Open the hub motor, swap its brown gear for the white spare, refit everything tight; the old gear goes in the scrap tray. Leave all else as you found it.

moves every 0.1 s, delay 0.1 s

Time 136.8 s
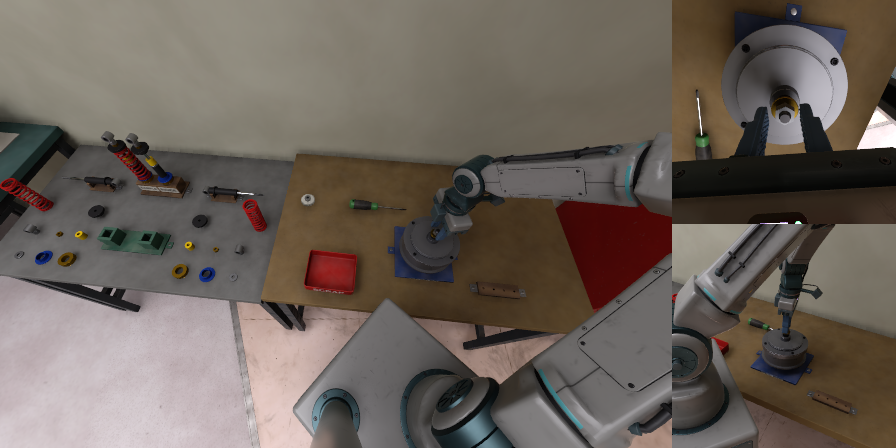C560 R570659333500600500503500400032e599541275 E544560

R500500500499561500500
R500500500499561500500
R500500500499561500500
R500499500500561499500e479492503
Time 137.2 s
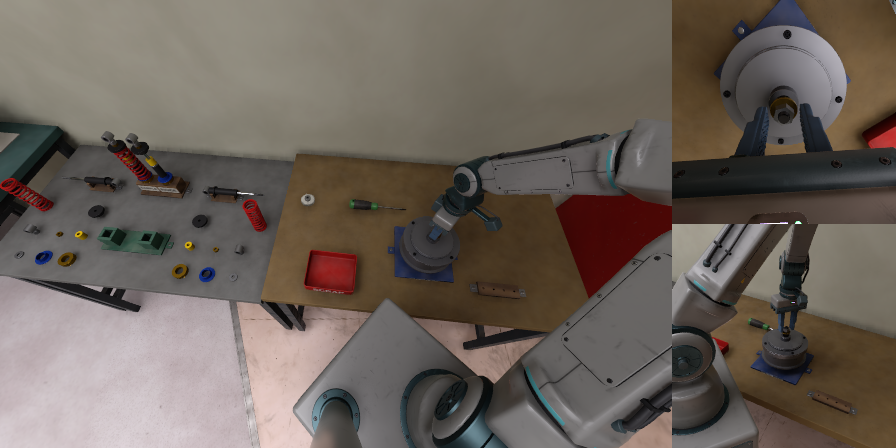C560 R570659333500600500425500434032e589536277 E544560

R500499500500560499500
R501500499500560500500
R500500500500561500500
R500500500499561500500
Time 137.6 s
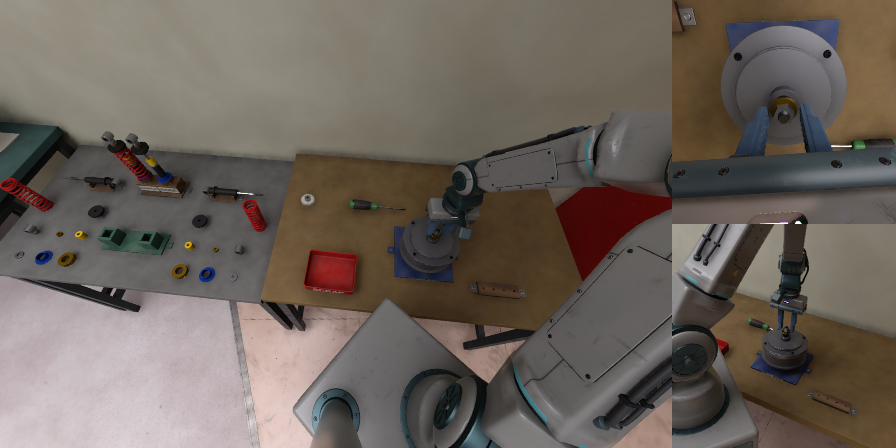C560 R570658333500600500401500514032e580533278 E544560

R500500500500561500500
R500500500500560500500
R500500499500560500500
R500500500500557500500
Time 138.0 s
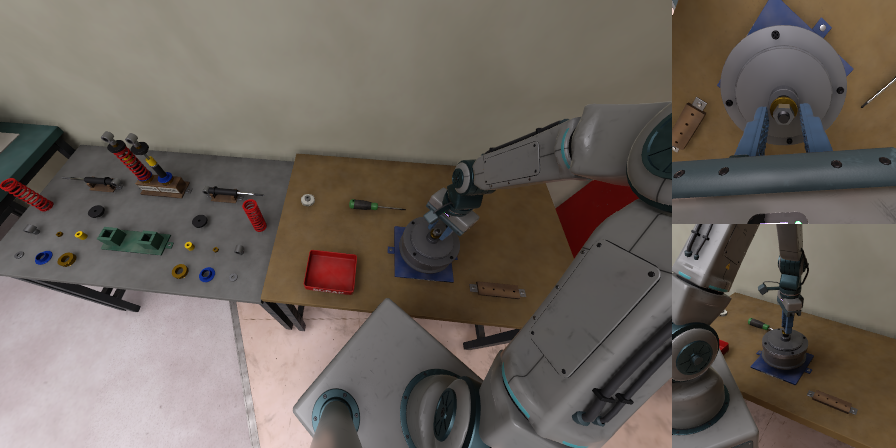C560 R569658333500600500447500585032e571531280 E544560

R500500500500537500500
R500499500500514500500
hold
R501500500
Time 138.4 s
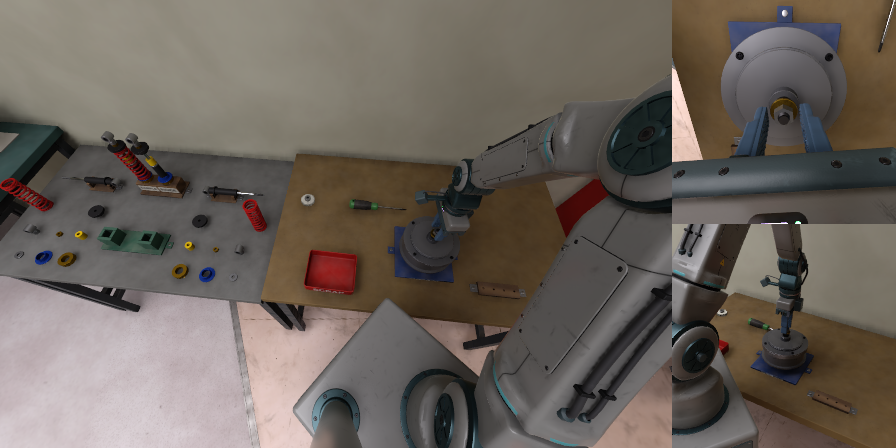C560 R569658333500600500499500600032e566530280 E544560

R500500500500500500468
hold
hold
hold
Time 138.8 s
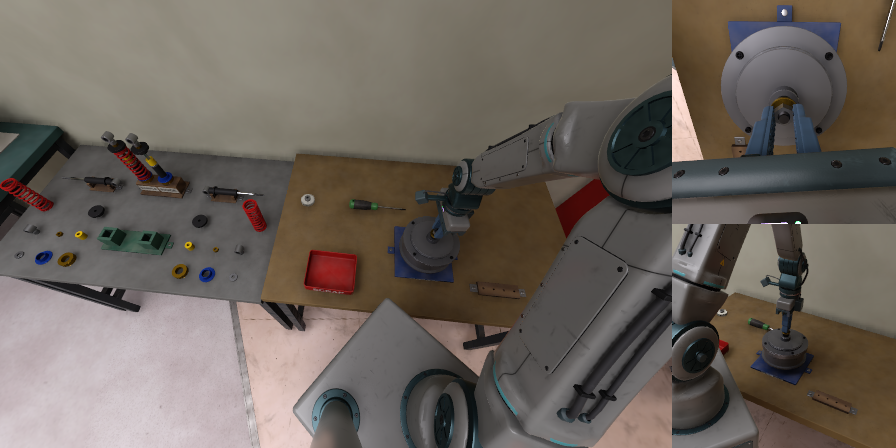C560 R569658333500600500500500600018e566530280 E544560

R500500500500495500500
R500500500500475500500
R500500500500453500500e518502497
R500500500500441500500
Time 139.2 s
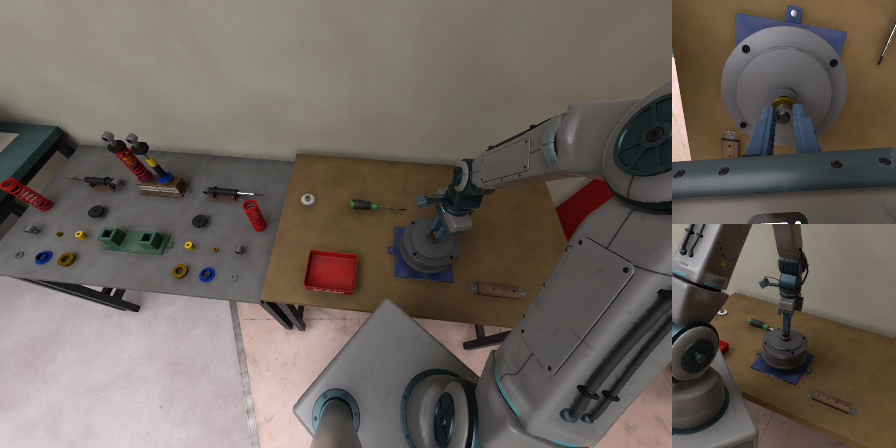C560 R569658333500600500477500597018e567530280 E544560

R500500500500439500500
R500500500500439500500
R500500500500439501500
R500500500500439501500
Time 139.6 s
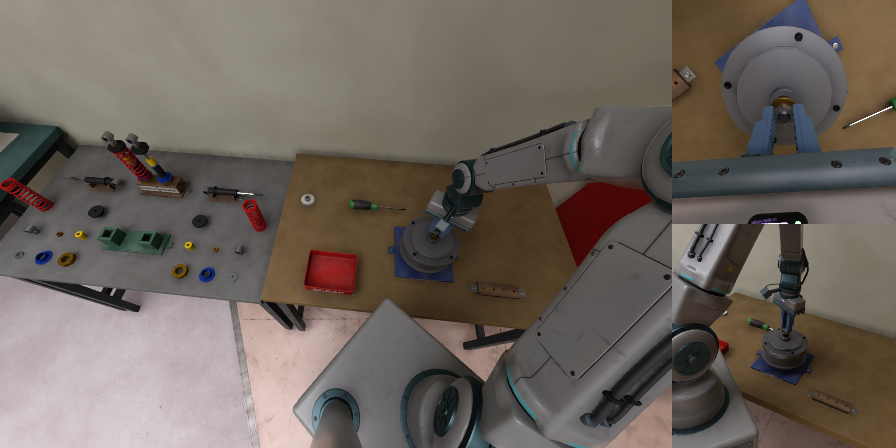C560 R570658333501600500410501544018e575532279 E544560

R500500500501438501500
R500500500501438501500e526508496
R500500500501439501500
R500500500500439500500
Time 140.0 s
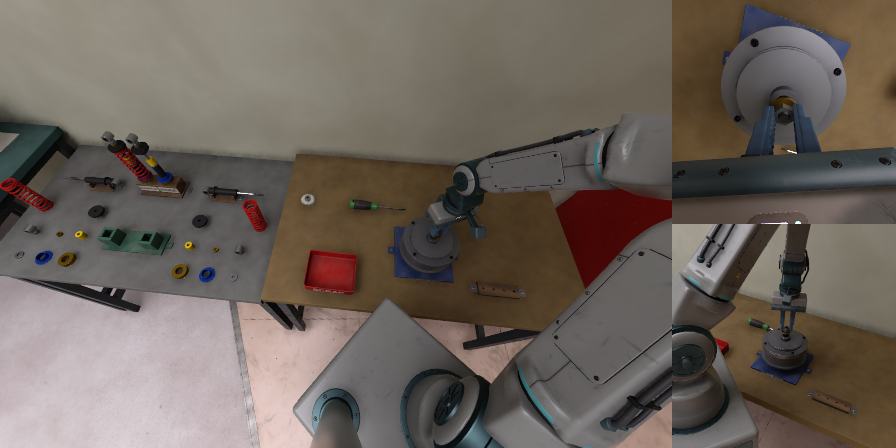C560 R570658333500600500409500459018e584534277 E544560

R499500500500439500500
R499500500501439501500
R499500500501439501500
R499500500501438501500e528517496
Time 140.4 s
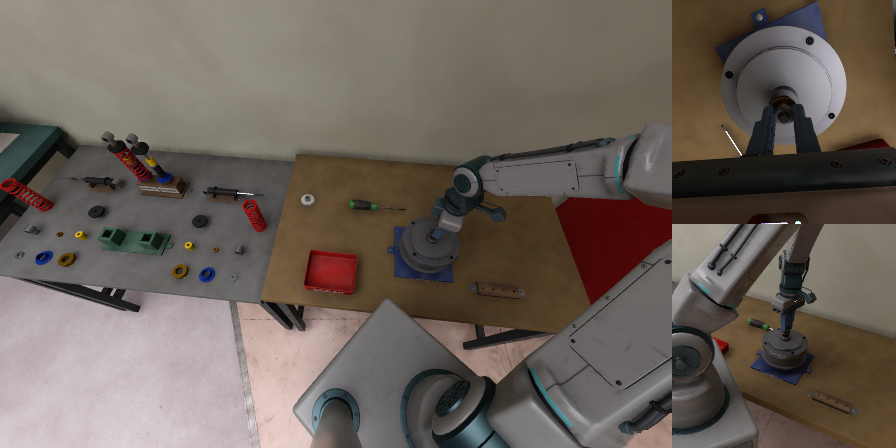C560 R570658333500600500473500404018e594538276 E544560

R499500500501438500500
R500500500501438501500
R500500500501439501500
R500500500501439501500
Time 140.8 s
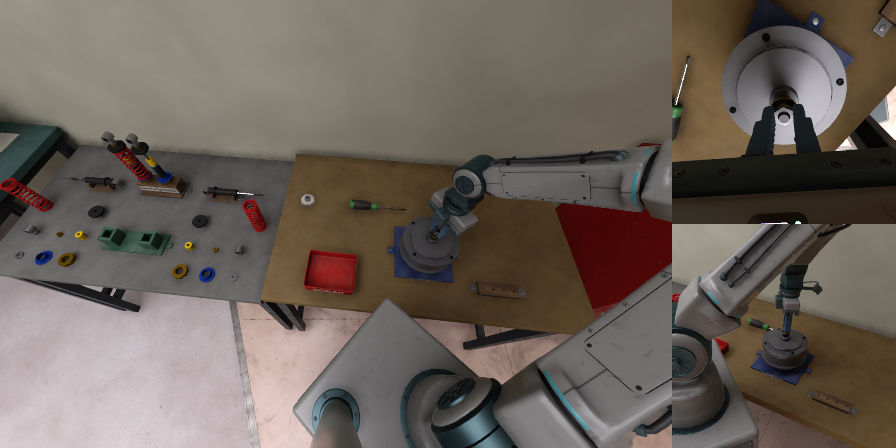C560 R570658333500600500558500418018e605545274 E544560

R500500500501439500500e524522497
R500500500501438500500
R500500500501438501500
R500500500501439501500
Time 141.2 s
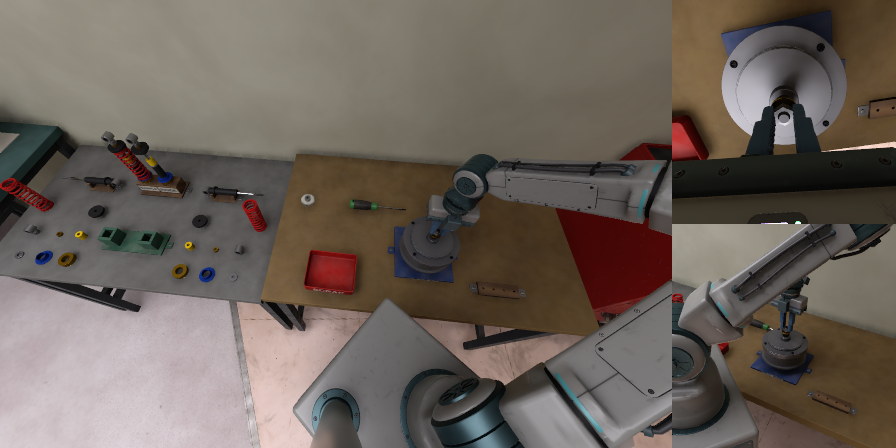C560 R570658333501600500600499493018e614553273 E544560

R500500500501443501500
R500500500500463501500
R500500500500485500500
hold
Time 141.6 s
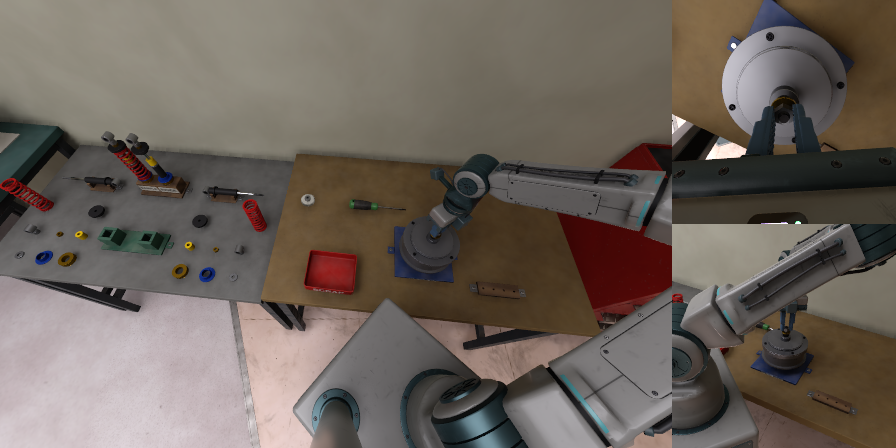C560 R570658333501600500584500555018e620560273 E544560

hold
R500500500500500500514
hold
hold
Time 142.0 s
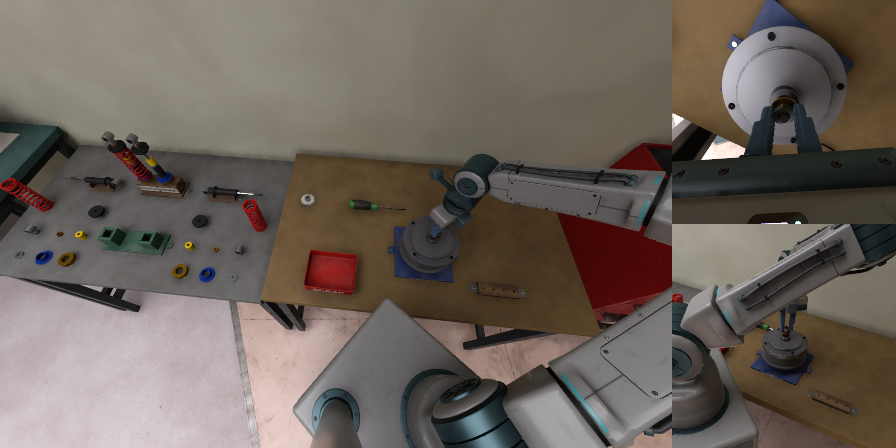C560 R570658333501600500583500555032e620560273 E544560

hold
R500500500500504500500
R500500500500523500500e497495500
R499499500500545500500
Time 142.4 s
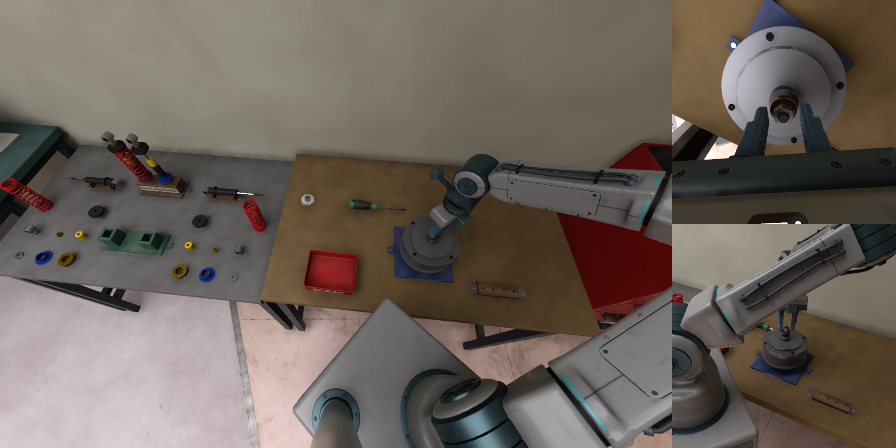C560 R570658333501600500586500551032e620560273 E544560

R499499499499556500500
R500500500499558500500
R500500500500559500500e483482501
R500500500500559500500
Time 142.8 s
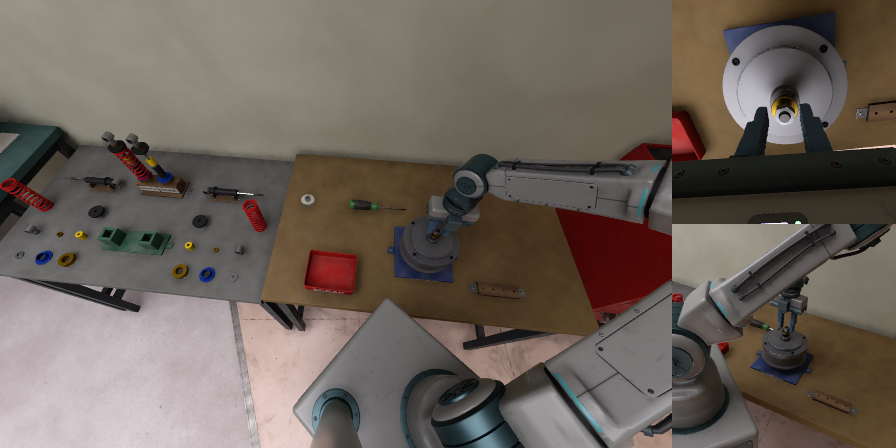C560 R570658333500600500597500475032e614553273 E544560

R500500499499558500500
R500500500499558500500
R500499500499559500500
R500499500500559499500
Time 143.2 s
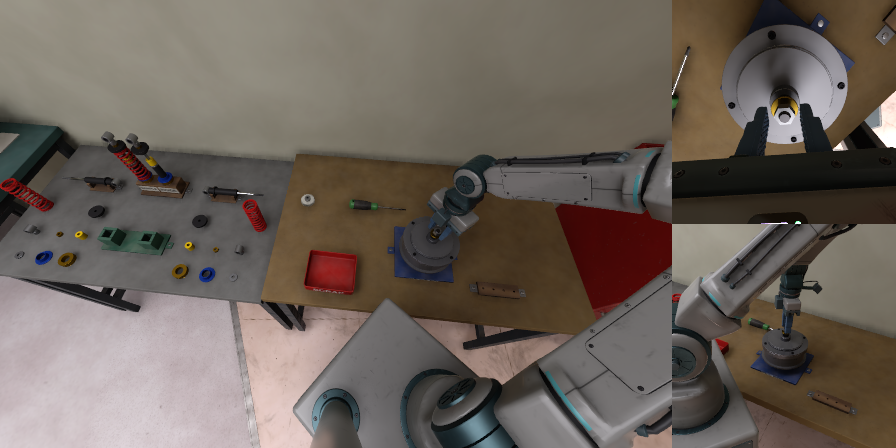C560 R570658333500600500546500411032e606546274 E544560

R500500500500558499500e478486503
R500500500499558500500
R501500500499558500500
R500499500500558500500
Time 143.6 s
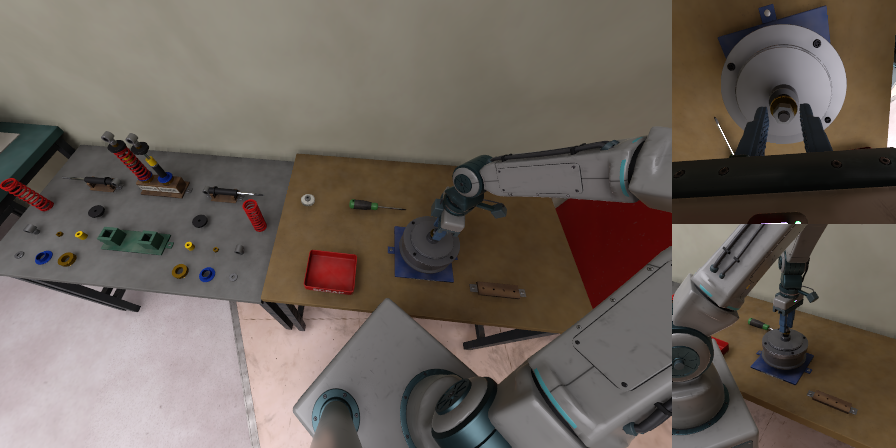C560 R570658333500600500465500406032e597540275 E544560

R499500499500558500500
R500500499499559500500
R501500500499558500500
R500500501500558500500
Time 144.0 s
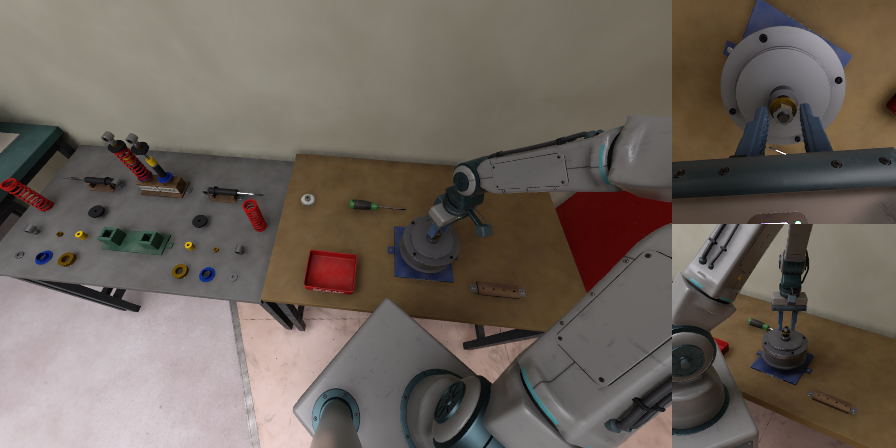C560 R569658333500600500407500464032e586535277 E544560

R500500500500558500500e481494503
R500500500500555500500
R500500499499535500500
hold
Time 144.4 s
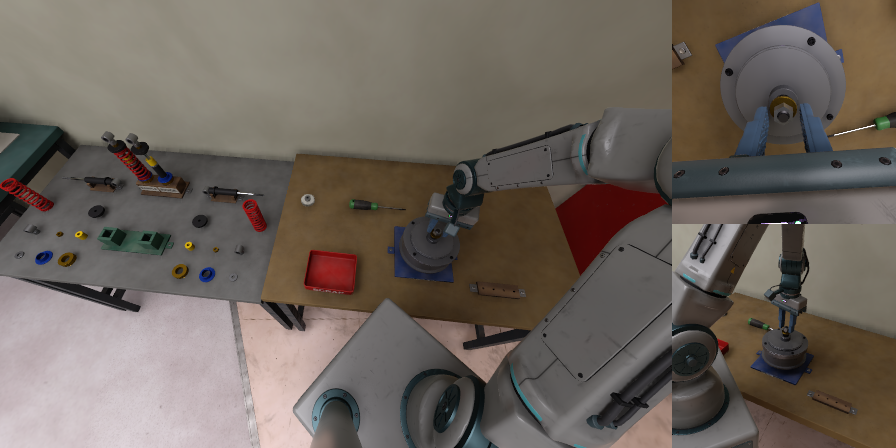C560 R569658333500600500409500540032e578532278 E544560

R501500500500502500500
hold
hold
R500500500500500500468
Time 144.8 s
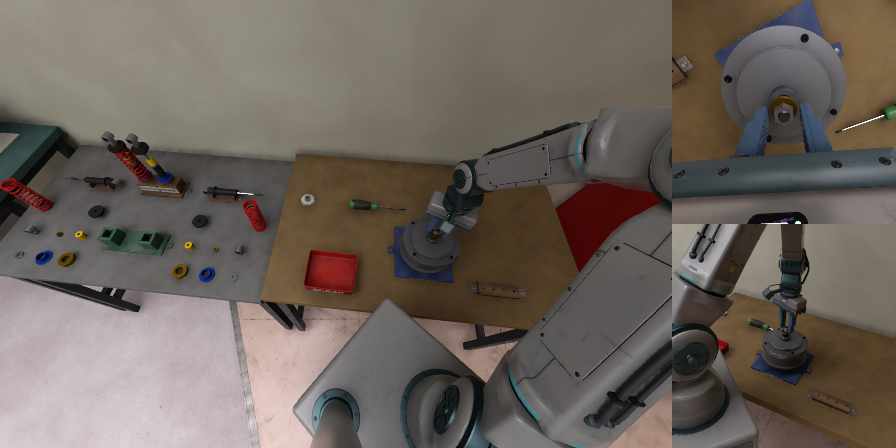C560 R570658333500600500411500545032e577532278 E544560

hold
hold
hold
R500499500500496500500
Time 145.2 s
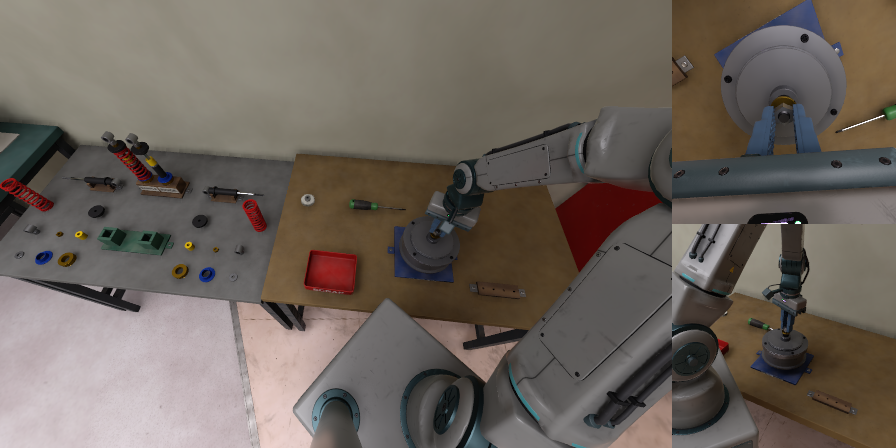C560 R570658333500600500411500545018e577532278 E544560

R499499500500476500500
R499499500500455500500
R499499500500444500500
R500499500500441500500
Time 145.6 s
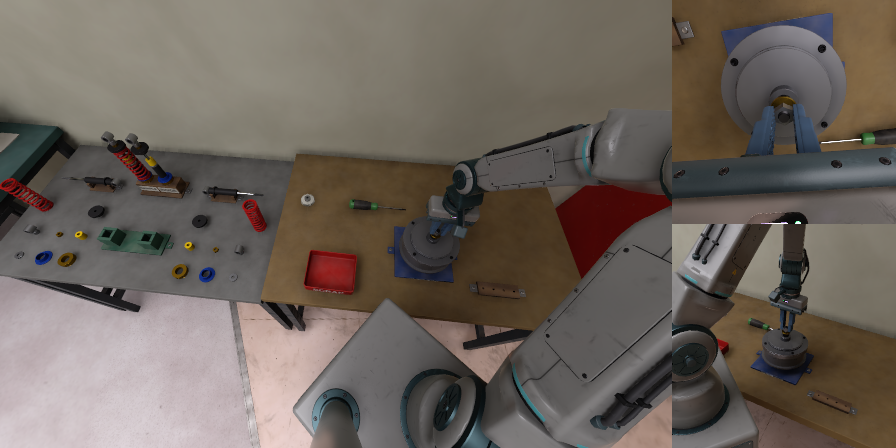C560 R569658333500600500400500505018e580533278 E544560

R500499500501441501500e525509495
R500499500501442501500
R500499500501442500500
R500499500500441500500
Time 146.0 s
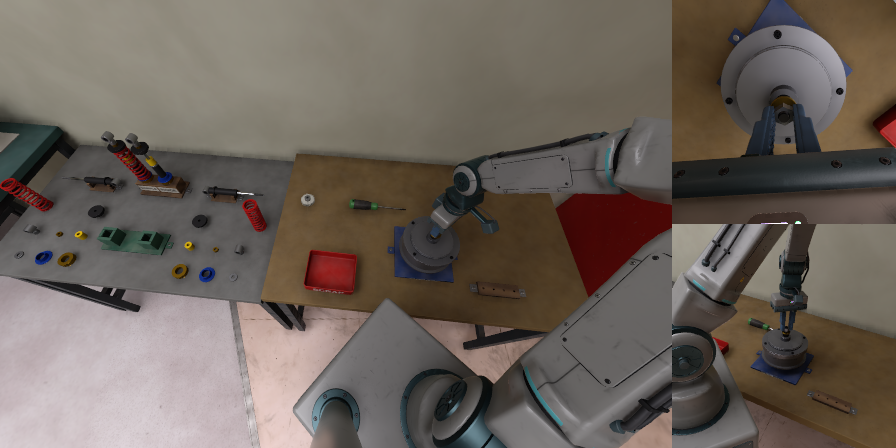C560 R570658333500600500430500429018e589536276 E544560

R500499500501441500500e527513496
R500499500501442501500
R500499500500442501500
R500499500501442501500
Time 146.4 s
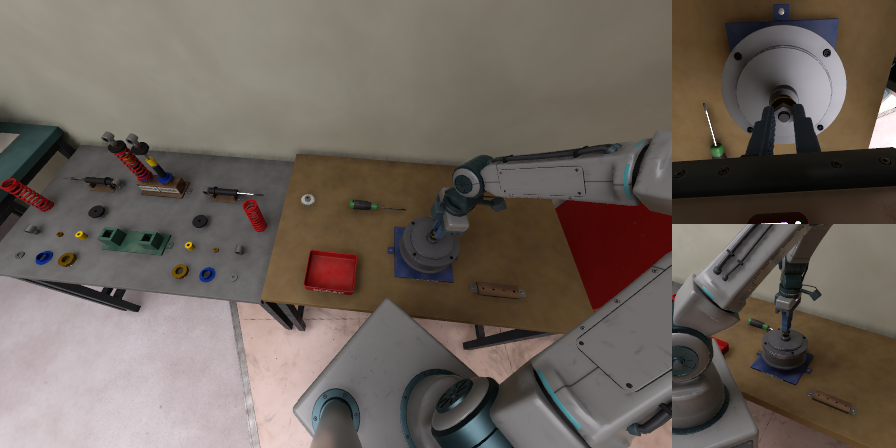C560 R570658333500600500506500400018e599541275 E544560

R500499500501441501500
R500499500501441500500
R500499500501442500500
R500499501501442501500e522521497
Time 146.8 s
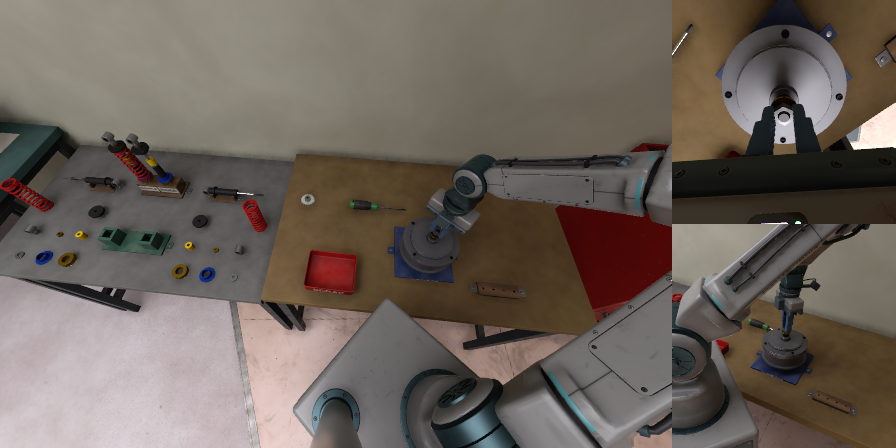C560 R570658333501600500579499438018e608548274 E544560

R500499501501441501500
R500499501501441501500
R500499501501441501500e518521497
R500499501501446501500
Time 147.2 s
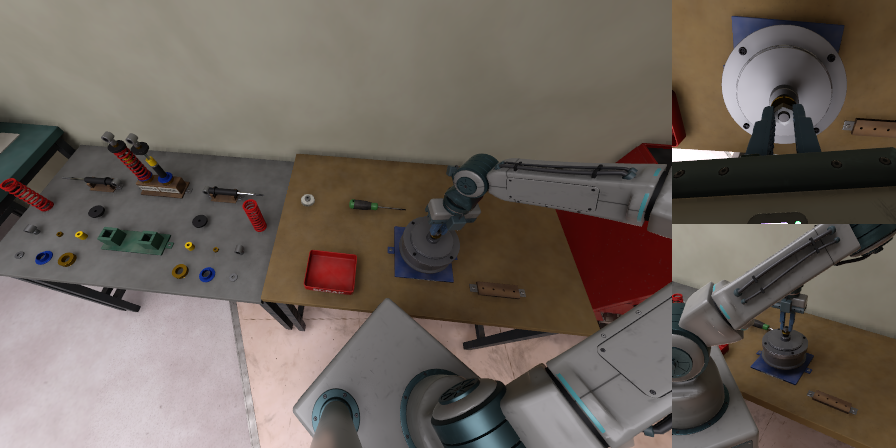C560 R570658333501600499599499517018e616556273 E544560

R499499501501465501500
R499499501501486501500
hold
hold
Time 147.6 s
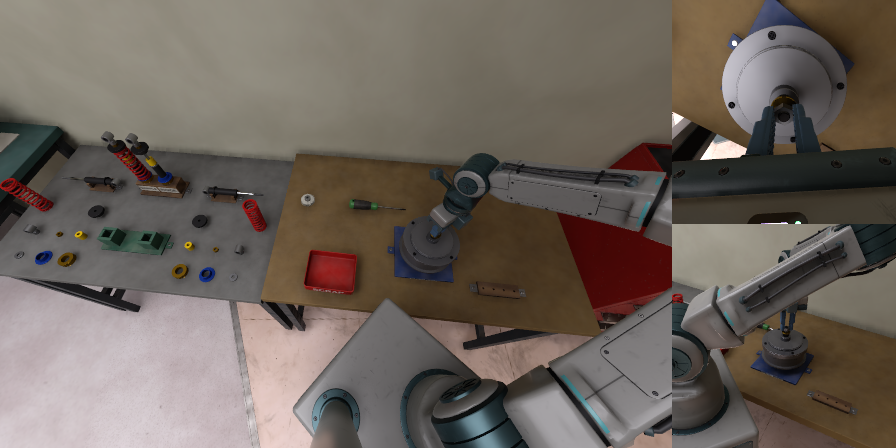C560 R570658333501600500583500556018e620561273 E544560

R500499501500501500514
hold
hold
R499500499500500501500
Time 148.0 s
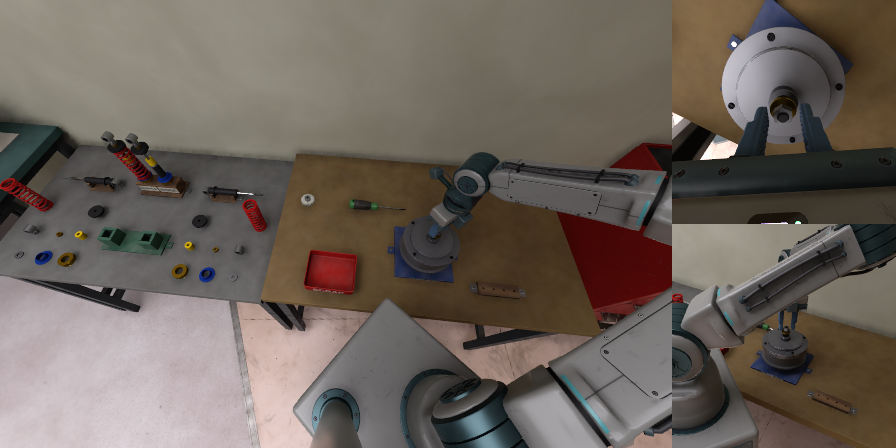C560 R570658333501600500583500556032e620561273 E544560

R500501499500504501500
R500501499500523500500e496494500
R500501499500545500500
R499500500500556500500
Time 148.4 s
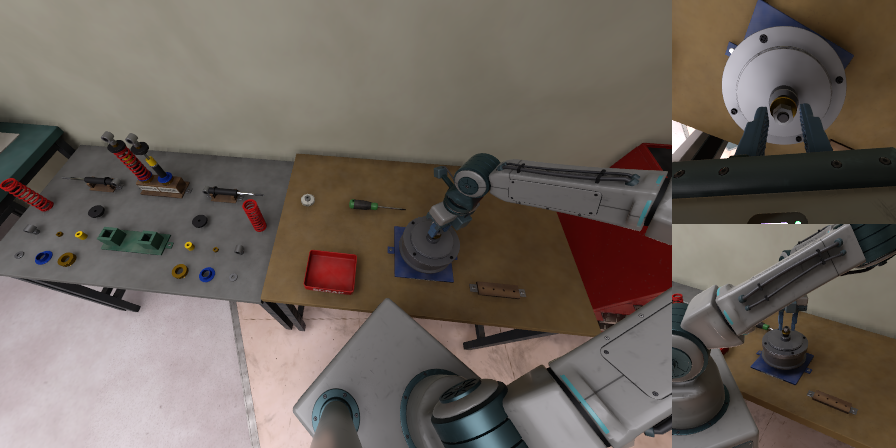C560 R570658333500600500593500537032e620560273 E544560

R500500500499558500500
R500499500499558500500e482481502
R500499500499559500500
R500500499499559500500
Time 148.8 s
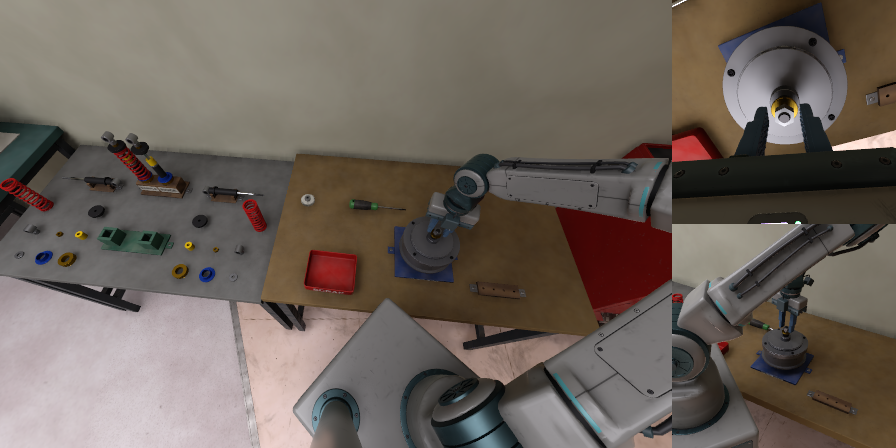C560 R570658333500600500590500456032e613552273 E544560

R500500500499558499500e479482503
R500500500499558499500
R500500500500558500500
R500499500500559500500
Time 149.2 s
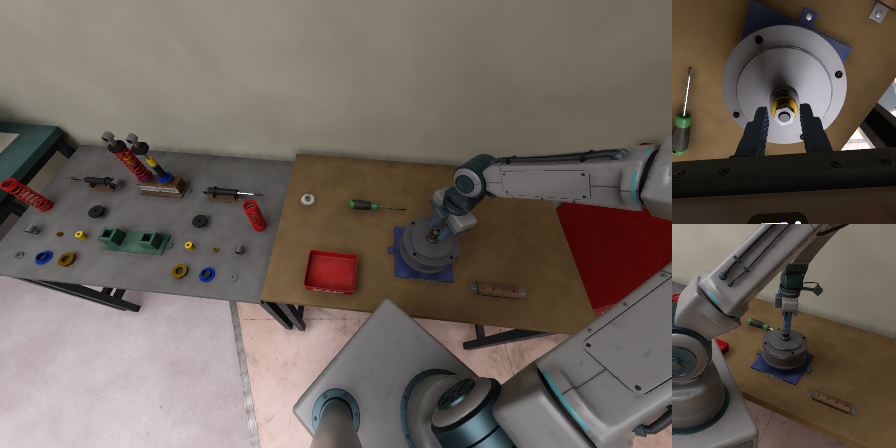C560 R570658333500600500527500404032e604544274 E544560

R500499500499559500500
R500500500499558500500e478488503
R500500500500558500500
R500500499499558499500
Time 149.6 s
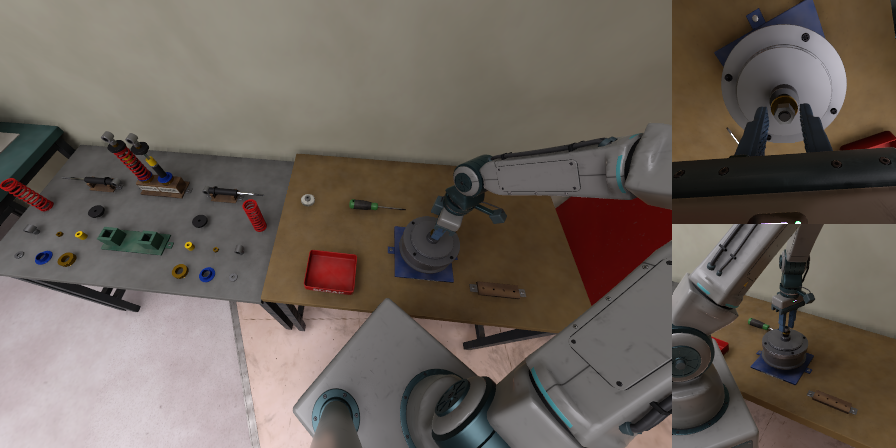C560 R570658333500600500447500415032e594538275 E544560

R500499500499558500500
R500500501500558500500e481492503
R501500500500559500500
R500500499499558500500
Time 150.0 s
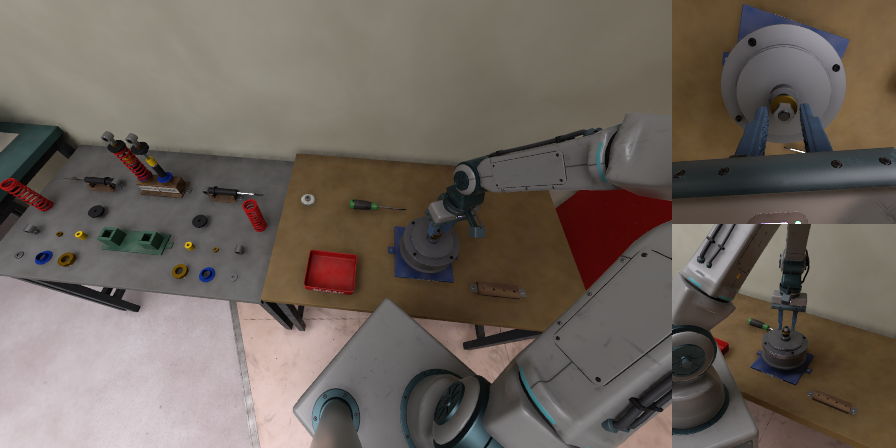C560 R570658333500600500401500483032e585534277 E544560

R499500500499554500500
R500500500500535500500
R501500499500514500500
hold
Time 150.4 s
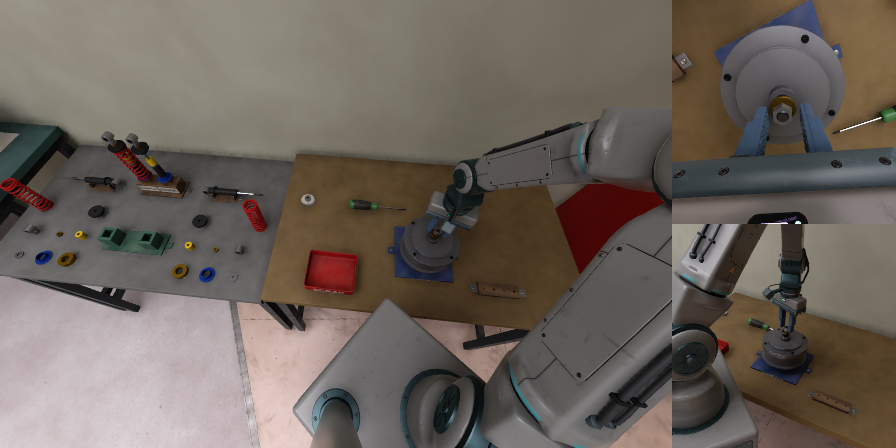C560 R570658333500600500410500544032e578532278 E544560

hold
R499500500500500500468
hold
R500500500
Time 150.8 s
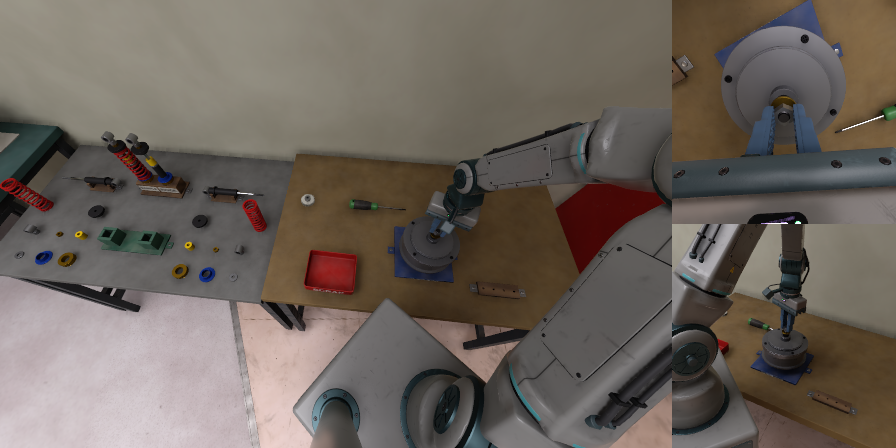C560 R570658333500600500411500545018e577532278 E544560

hold
R500500500500496500500
R500500500500477500500
R500500500500456500500
R500499500500445500500
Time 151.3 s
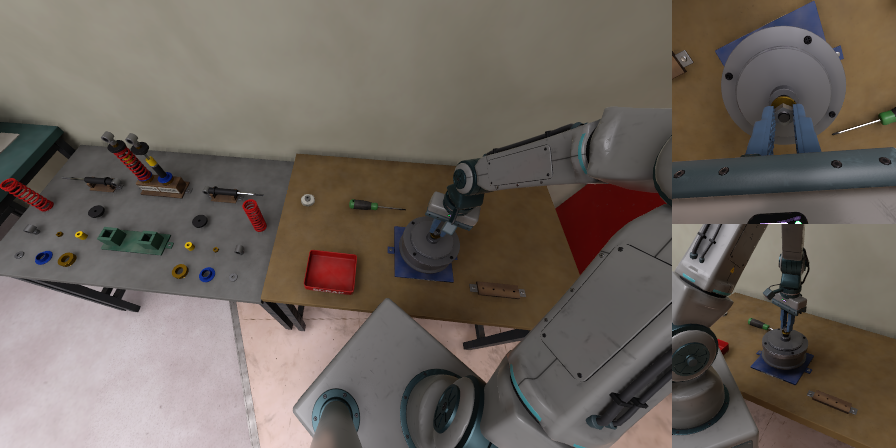C560 R570658333500600500406500533018e578532278 E544560

R500499500501443500500e523507496
R500499500501442500500
R500499500501442500500
R500499500501443500500
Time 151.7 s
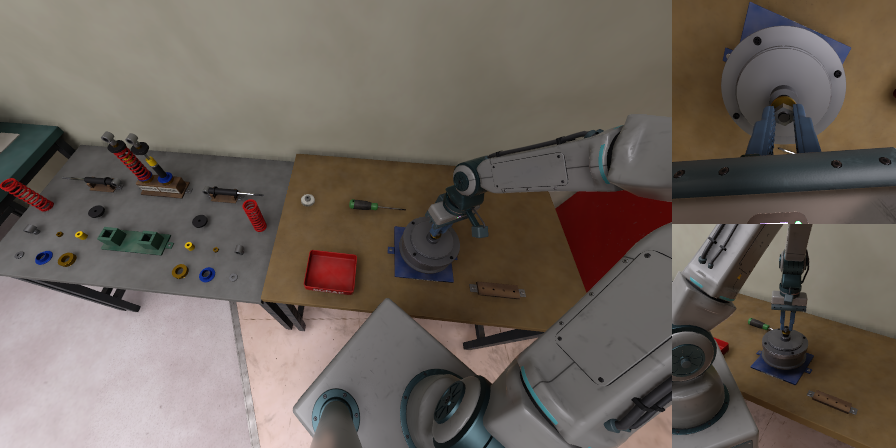C560 R570658333500600500411500455018e587535276 E544560

R500499500501443501500
R500499500500443501500
R500499500501443500500e525515496
R500499500501443500500
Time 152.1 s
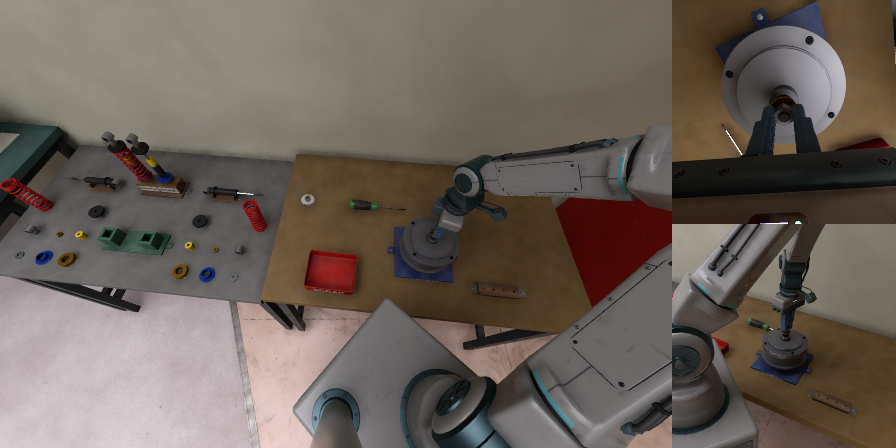C560 R570658333500600500472500404018e596539275 E544560

R500499500501443501500
R500499500501442501500
R500499500501442501500
R500499500501443500500
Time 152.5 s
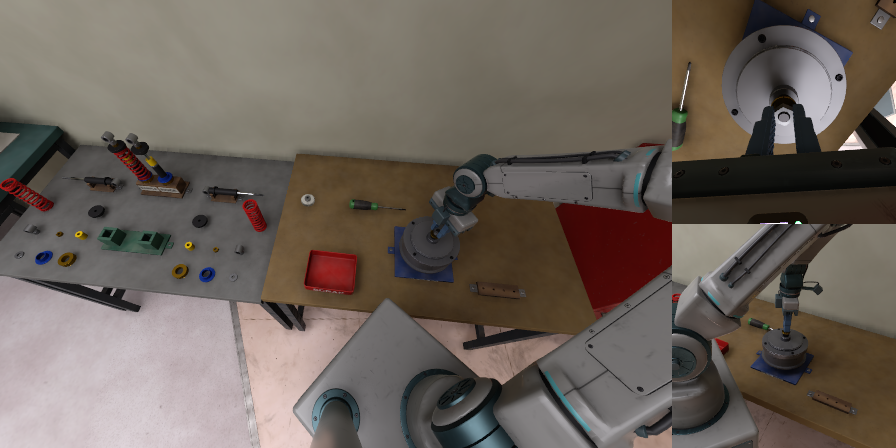C560 R570658333500600500552500414018e606546274 E544560

R500499500501443500500
R500499500501443501500e521522497
R500499500501443501500
R500499500501442501500
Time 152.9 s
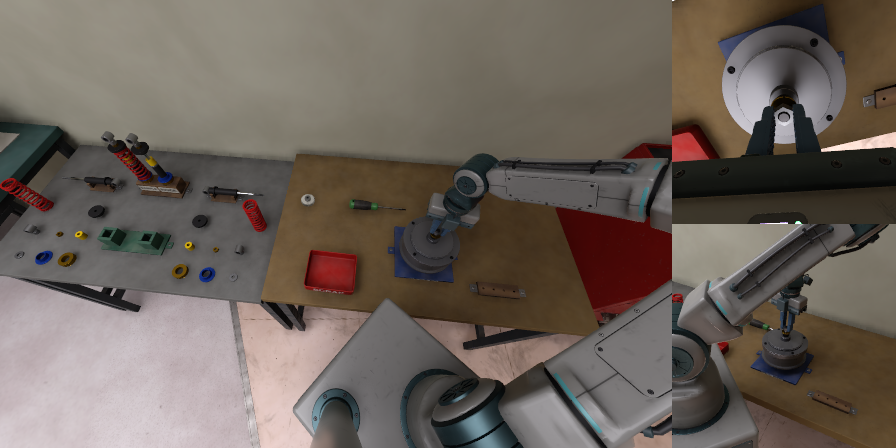C560 R570658333501600500598499479018e614553273 E544560

R500499500501446501500
R499493500500465500500
R498486499500488500500
R491485497500506500500e495491497
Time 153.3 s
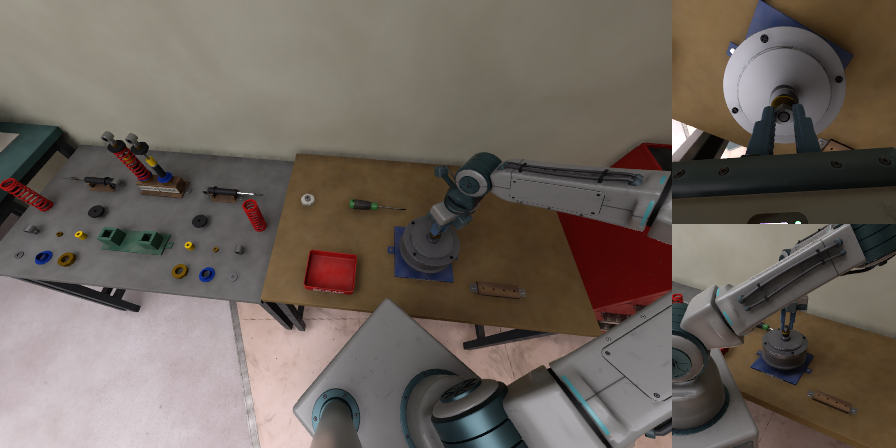C560 R570656333500600500588500548018e620559272 E544560

R482489495500518500500e489488502
R468499491499529500500e479484512
R456509488499538500500e470481521
R451518486499543500500e463483528
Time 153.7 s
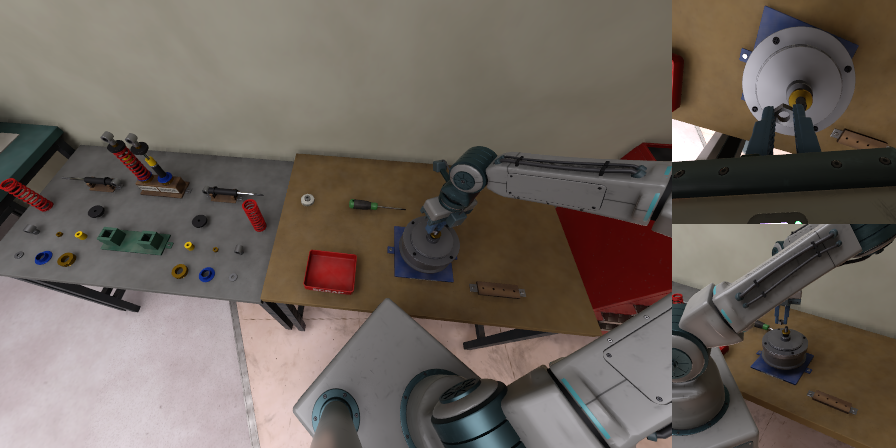C560 R563652331500600500596500527018e615554273 E544560

R451524486499546500500e460488531
R453530486499547500500e458494534
R456534487500547499500e456499536
R461539489500546499500
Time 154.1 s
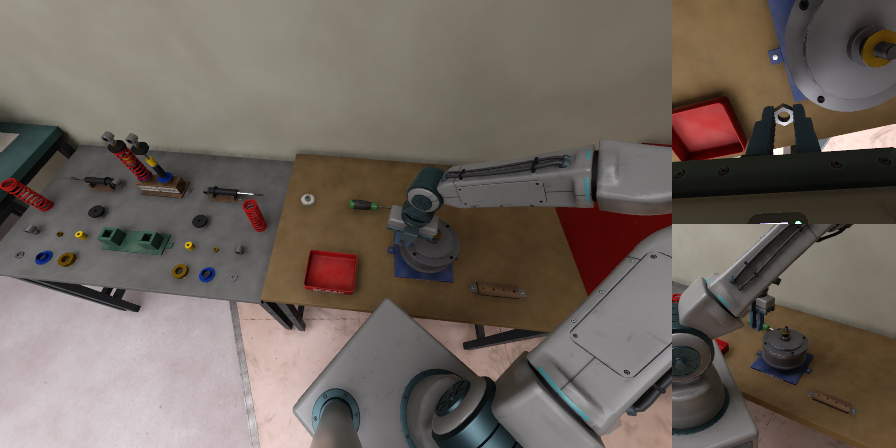C560 R543662325500600499594500465018e599549286 E544560

R467543490500546500500
R475545492500544500500
R482544494500540500500
R490538496500533500500e476522524
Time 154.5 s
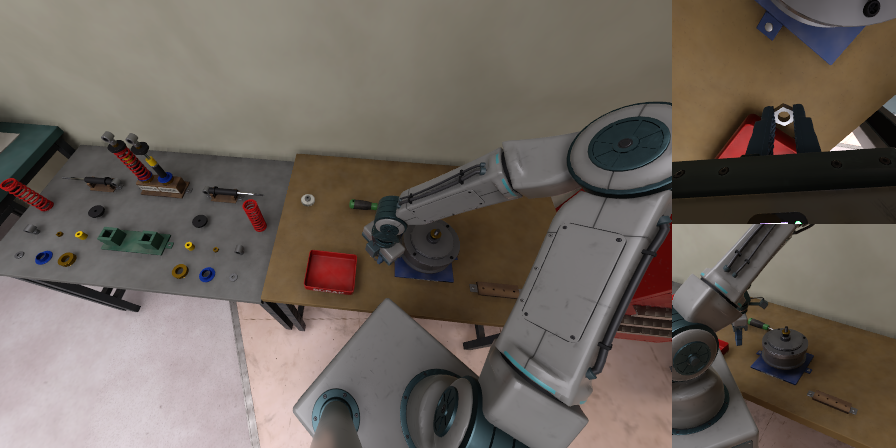C560 R529680321500600500554500416018e580553300 E544560

R495531498500526500500e485520518
R499521498500516500500
R500514499
hold
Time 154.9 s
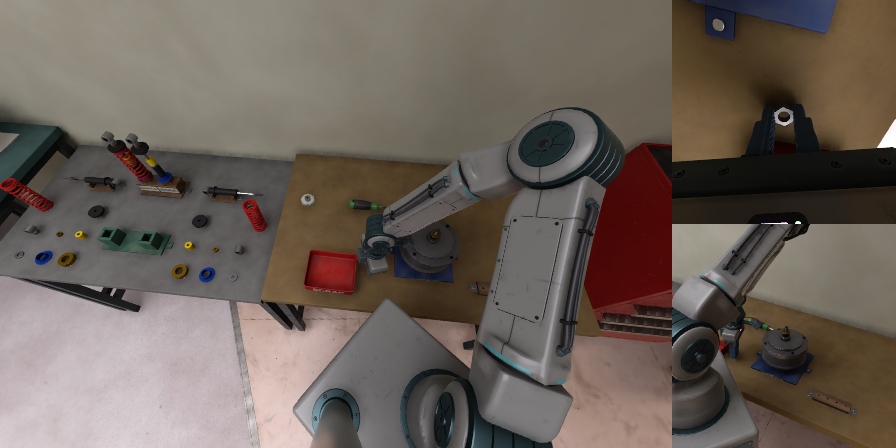C560 R526693320500600500519500402018e572561308 E544560

hold
R500501501
hold
R500501501500500500528
hold
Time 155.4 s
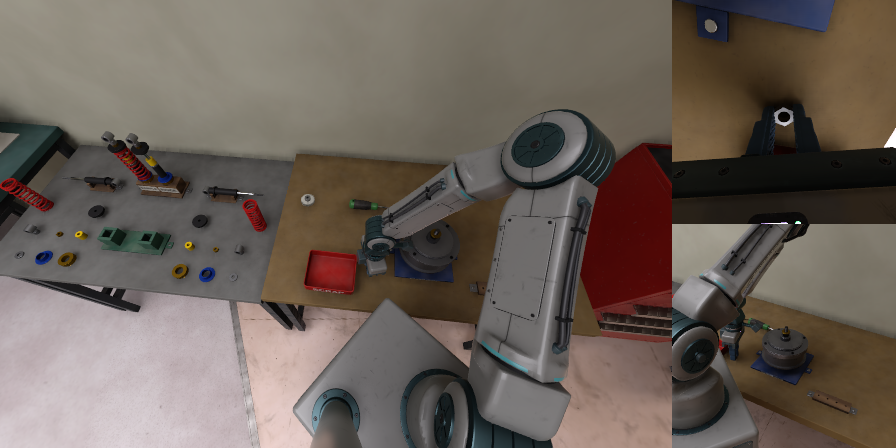C560 R526694320500600500518500402018e572562309 E544560

hold
hold
R500498499
R500492500
R501483500500501500500
